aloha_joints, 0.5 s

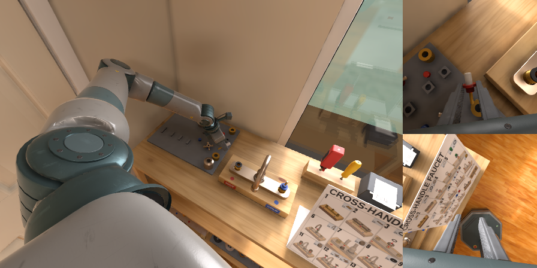R joints 103 58 -95 130 -81 90 -54, 463 -276 407, 0 0 -100, -82 -58 0, 40. L joints 61 64 -99 99 -121 36 -153, 584 410 74, 36 -16 -92, -37 -93 2, 28. Torso joints 872. Base. Head 47 48. Camera 109 59 815, 45 49 -75, 73 -68 0
[1.070, 1.125, -1.725, 1.722, -2.115, 0.631, -2.669, 0.22, 1.795, 1.012, -1.659, 2.263, -1.421, 1.570, -0.938, 0.31, 0.872, 0.000, 0.000, 0.000, 0.825, 0.840]

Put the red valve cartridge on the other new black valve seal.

[1.103, 1.121, -1.665, 1.778, -2.096, 0.813, -2.245, 0.14, 1.796, 1.012, -1.659, 2.263, -1.421, 1.570, -0.939, 0.31, 0.871, 0.000, 0.000, 0.000, 0.825, 0.840]
